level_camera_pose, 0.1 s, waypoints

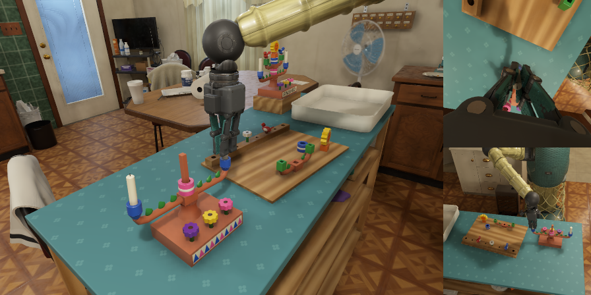R -5 281 587, -3 100 -3, 74 0 -68, 8. Camera 436, -2 44 90, 100 5 0
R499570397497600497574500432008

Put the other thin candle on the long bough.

R498569396498600498574500432024
